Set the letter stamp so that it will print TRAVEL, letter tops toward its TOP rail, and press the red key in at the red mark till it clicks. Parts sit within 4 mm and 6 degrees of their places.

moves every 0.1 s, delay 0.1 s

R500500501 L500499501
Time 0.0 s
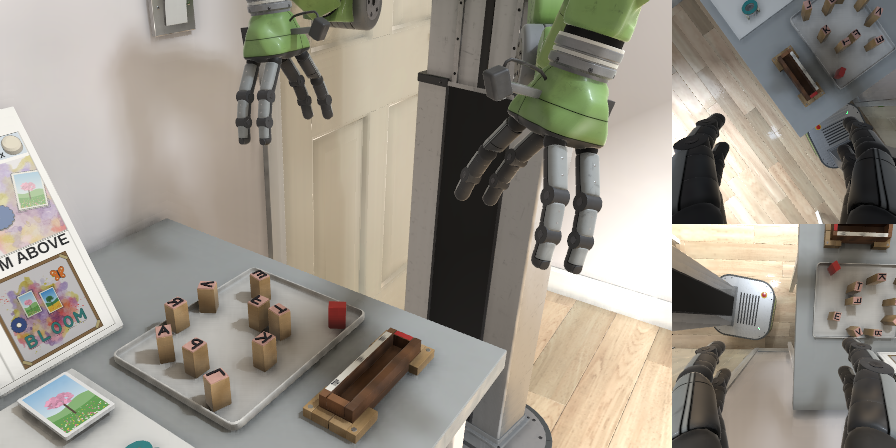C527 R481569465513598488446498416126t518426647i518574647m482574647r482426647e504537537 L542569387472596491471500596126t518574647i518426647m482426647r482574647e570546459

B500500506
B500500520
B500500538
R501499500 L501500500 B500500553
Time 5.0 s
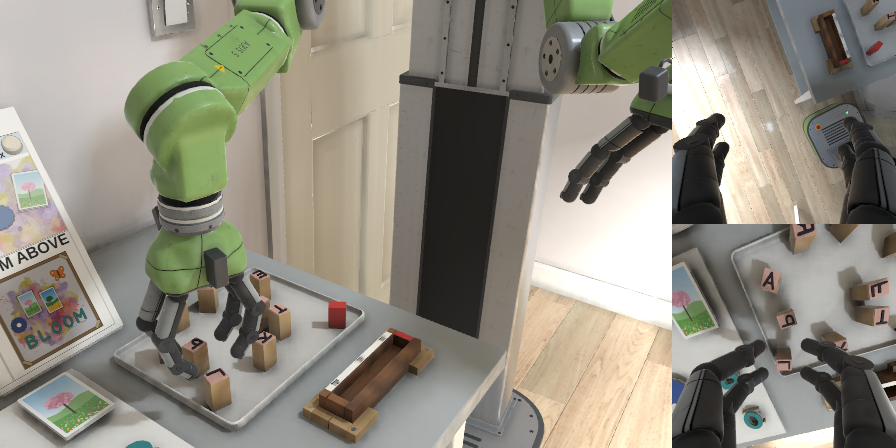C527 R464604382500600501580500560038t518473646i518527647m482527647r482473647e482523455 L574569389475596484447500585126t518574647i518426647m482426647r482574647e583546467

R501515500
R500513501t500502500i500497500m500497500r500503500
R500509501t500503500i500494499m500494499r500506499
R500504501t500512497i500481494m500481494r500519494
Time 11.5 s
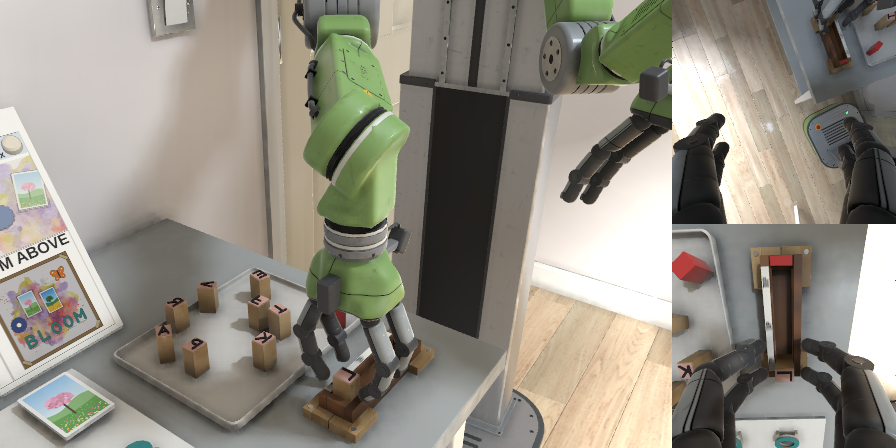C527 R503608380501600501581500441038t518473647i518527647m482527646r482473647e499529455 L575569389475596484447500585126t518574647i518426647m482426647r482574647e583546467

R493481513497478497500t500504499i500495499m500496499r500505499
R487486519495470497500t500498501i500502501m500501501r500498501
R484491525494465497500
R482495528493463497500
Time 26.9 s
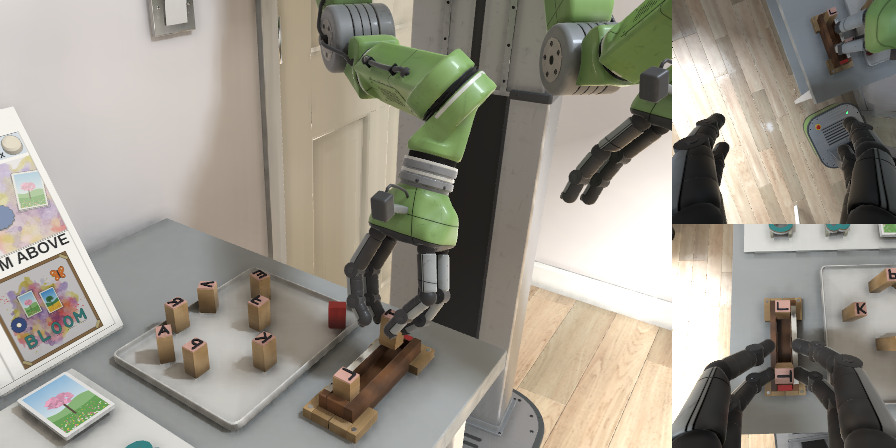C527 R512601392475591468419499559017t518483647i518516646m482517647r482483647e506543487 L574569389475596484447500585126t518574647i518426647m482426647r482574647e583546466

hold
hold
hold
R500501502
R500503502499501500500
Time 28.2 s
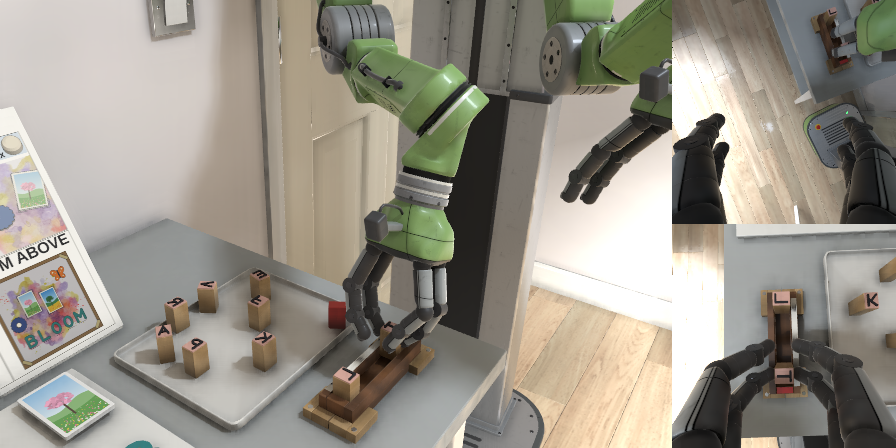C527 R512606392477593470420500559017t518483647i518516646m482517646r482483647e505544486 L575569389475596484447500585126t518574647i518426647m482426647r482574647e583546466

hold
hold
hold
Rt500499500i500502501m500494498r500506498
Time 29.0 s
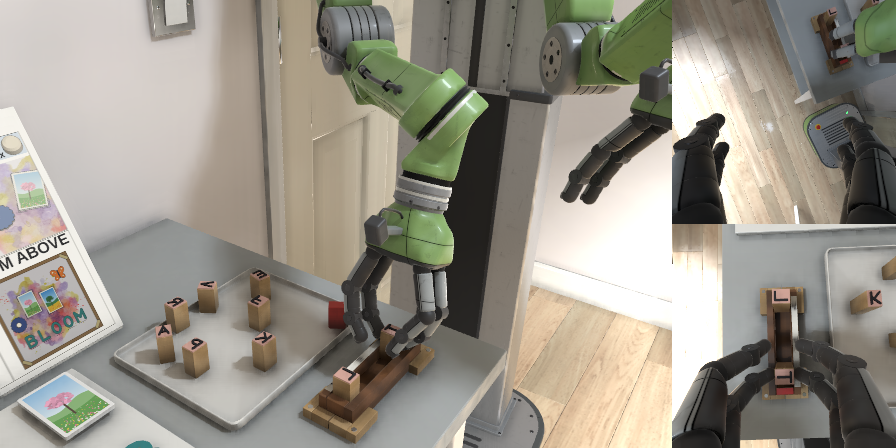C527 R512607393477593470420500559029t518477647i518522647m482519645r482482646e505544486 L575569389475596484447500585126t518574647i518426647m482426647r482574647e583546466

Rm500505501r500494501
Rm500503501
Rm500502501r500498501
hold
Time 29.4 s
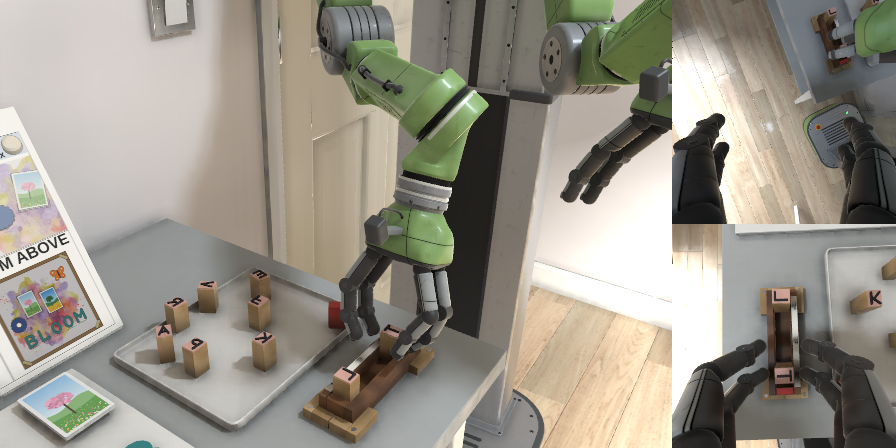C527 R512607393477593470420500559038t518473647i518527647m482526646r482473646e505544486 L575569389475596484447500585126t518574647i518426647m482426647r482574647e583546466

hold
R500490501
R498481502
R491476508499501501500
R482478516499503502500
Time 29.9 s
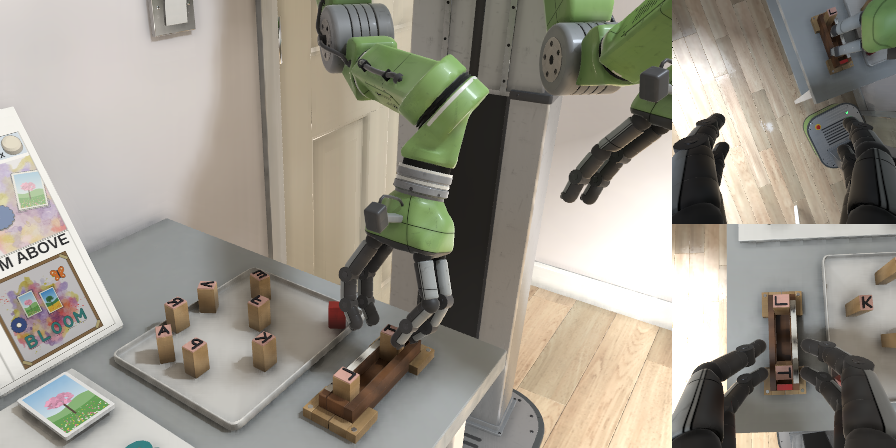C527 R512603393478593469420500559038t518473647i518527647m482527647r482473647e505543486 L575569389475596484447500585126t518574647i518426647m482426647r482574647e583546466

R472484524498505503500
R465491529497505503500
R461498533497505504500
R460500533497505504500
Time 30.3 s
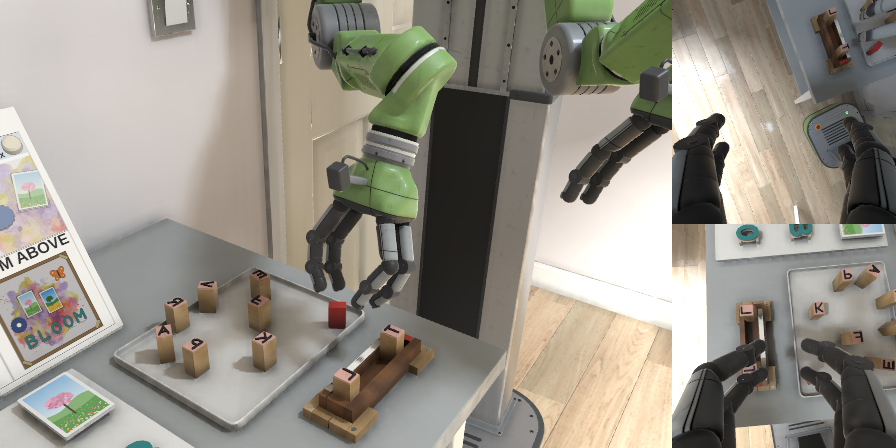C527 R500597403473591467423500564038t518473647i518527647m482527647r482473647e501545496 L574569389475596484447500585126t518574647i518426647m482426647r482574647e583546466

R460501533497506504500
R461501533497506504500
R462503533497505504500
R463504532497505503500
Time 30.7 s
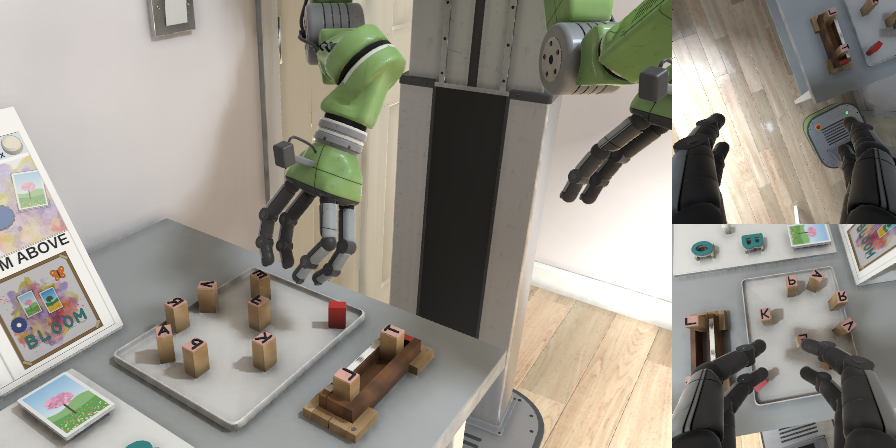C527 R484597416466588466428499570038t518473647i518527647m482527647r482473647e497547512 L574569389475596484447500585126t518574647i518426647m482426647r482574647e583546466

R468506528497504503500
R474507523497504503500
R484508514
R492507507
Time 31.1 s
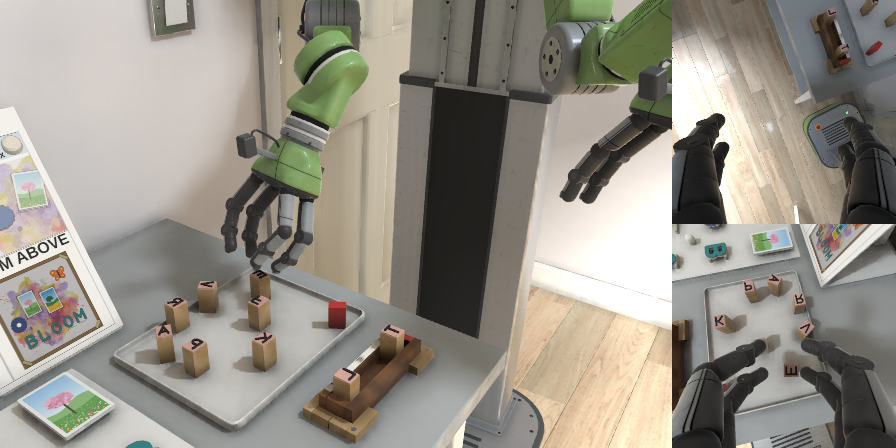C527 R471600426461585464432500573038t518473647i518527647m482527647r482473647e497547525 L574569390475596484447500585126t518574647i518426647m482426647r482574647e583546466

R497504502
hold
hold
R501500501
R501501501
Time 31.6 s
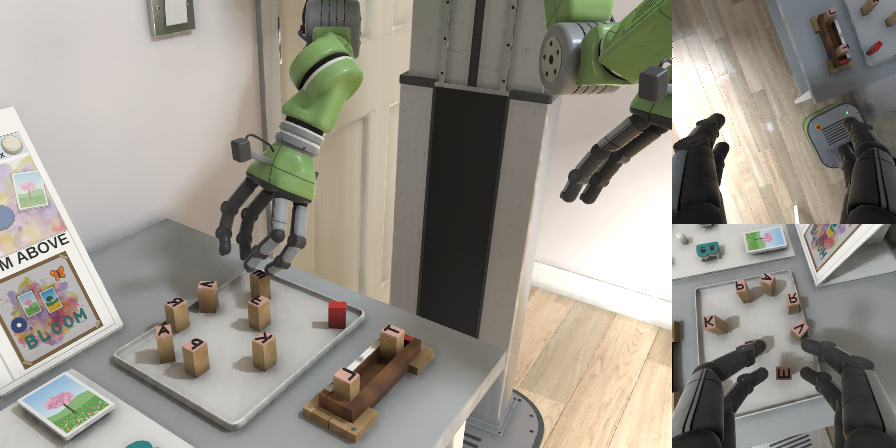C527 R470602427461585464432500574038t518473647i518527647m482527647r482473647e497547527 L574569389475596484447500585126t518574647i518426647m482426647r482574647e583546466

R501506501
R501512501500499500500
R501515501
R501513501t500503500i500497500m500497500r500503500
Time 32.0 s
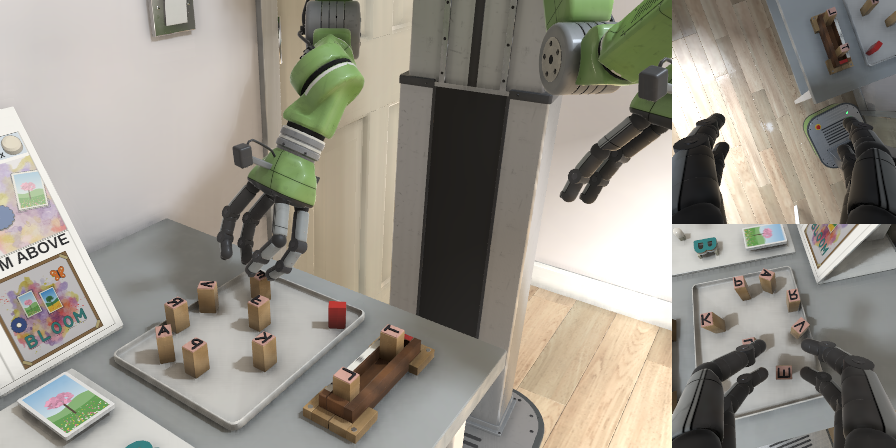C527 R470604427461585464432499573038t518473647i518527647m482527647r482473647e497548527 L574569390475596484447500585126t518574647i518426647m482426647r482574647e583546466

R500509501t500505499i500494499m500494499r500506499
R500505500t500514496i500481494m500481494r500519494
R500502500t500504500i500497500m500497500r500503500
Rt500503500i500496500m500496500r500504500
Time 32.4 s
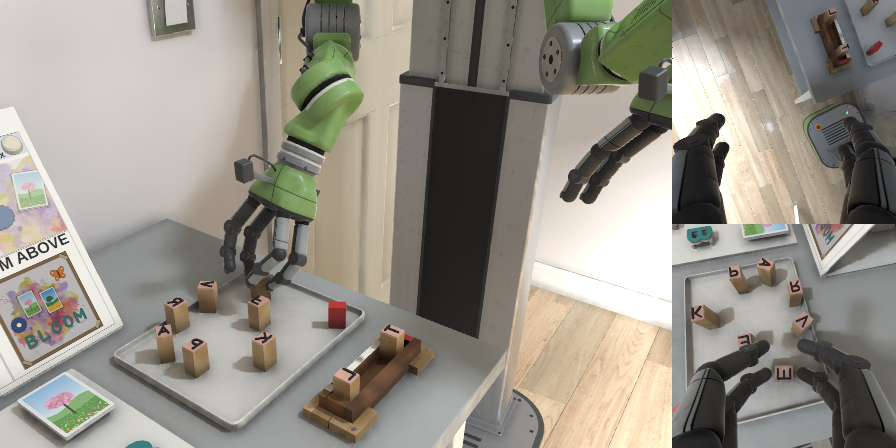C527 R471608427461585464432499573023t518480645i518519645m482519645r482481645e497549526 L574569390475596484447500585126t518574647i518426647m482426647r482574647e583546466

R500501501t500510497i500485495m500483494r500517494
R500501501t500523488i500467482m500466482r500534482
Rt500526485i500464476m500460474r500540474
Rt500514492i500481488m500466480r500535480
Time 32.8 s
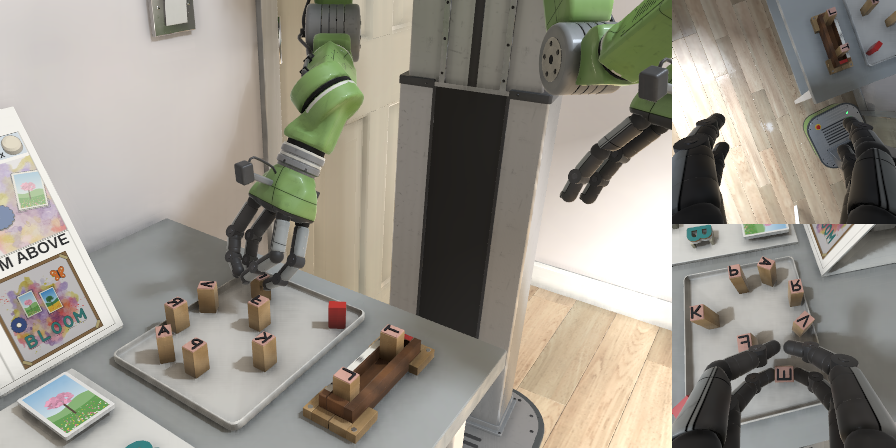C527 R471609427461585464432499573000t518492642i518503640m482516645r482484645e497549526 L574569390475596484447500585126t518574647i518426647m482426647r482574647e583546466

Rt500507496i500490495m500474487r500526487
Rt500500499i500499500m500483493r500518493
R500499501t500493502i500508503m500492497r500508497
R500491501t500487504i500518506m500502501r500498501
R500481501i500516505
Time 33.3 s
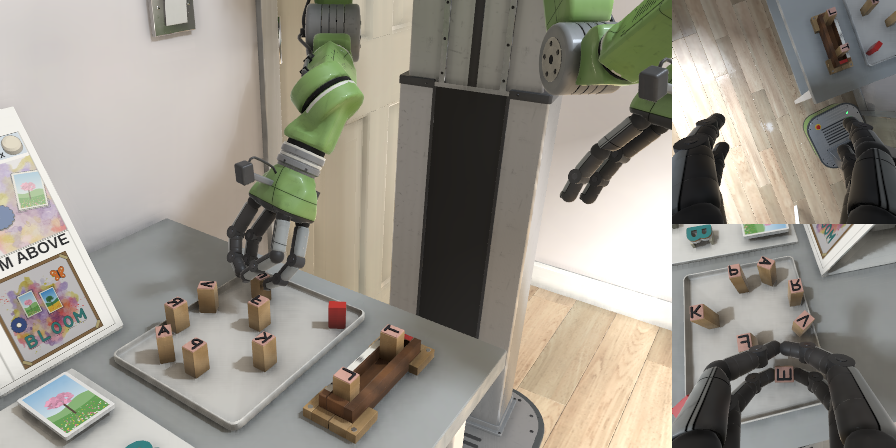C527 R471609427461585464432499573000t518489642i518504640m482516645r482483645e497549526 L574569390475596484447500585126t518574647i518426647m482426647r482574647e583546466

R501470499t500503498i500497498m500487495r500513495
R503465496500499500500t500520491i500474487m500471485r500530485
R511468484500497500500t500530484i500461475m500459473r500541473
R519476471500496499500t500521488i500472481
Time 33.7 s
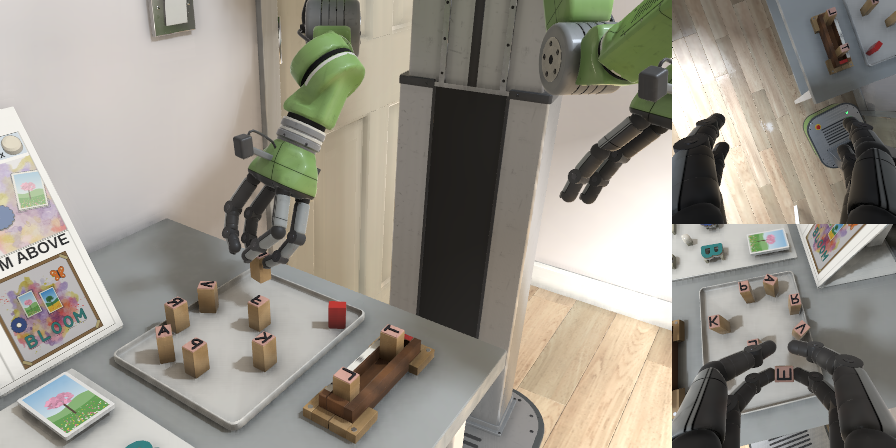C527 R471598427461585464431500573001t518489641i518506640m482516645r482484645e497547526 L574569390475596484447500585126t518574647i518426647m482426647r482574647e583546466

R525486462500496499500t500512494i500484491m500466481r500533481
R527494459500496500500t500505497i500493496m500474487r500525487
R528499458500495500500t500499500i500501501m500483493r500517493
R528500459500495499500t500492503i500510505m500492498r500507498
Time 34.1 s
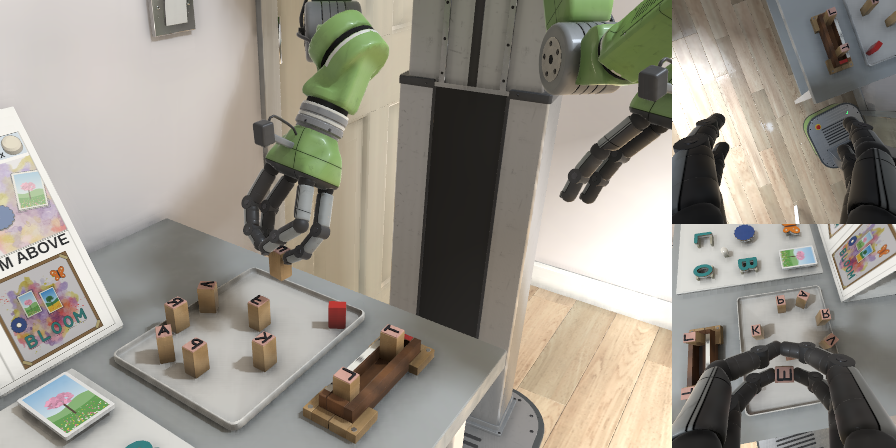C527 R480592412463585462427500569000t518492641i518502639m482516644r482484644e497546513 L574569390475596484447500585126t518574647i518426647m482426647r482574647e583546466

R528500460500495499500t500486505i500518507m500502501r500498501
R528500460499495499500t500493502i500509503m500495498r500505498
R528501460499495500500t500511496i500486493m500478490r500522490
R528502461499495500500t500526487i500466479m500463478r500537478
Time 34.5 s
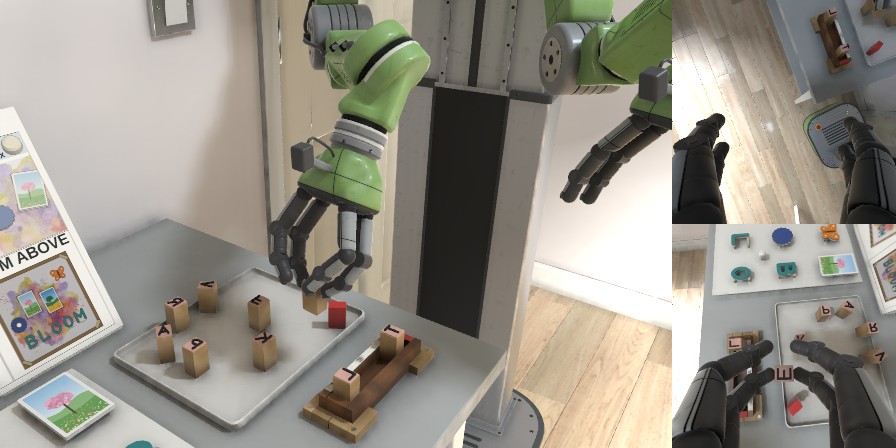C527 R492592395466585460423499564019t518480645i518516644m482517645r482482645e500545496 L574569389476596484447500585126t518574647i518426647m482426647r482574647e583546466

R524506466499495499500t500525485i500467477m500459473r500541473
R519510473499496499500t500515491i500481487m500463476r500537477
R510515485t500508496i500490495m500470484r500530485
R503516496t500501499i500498499m500479490r500521490
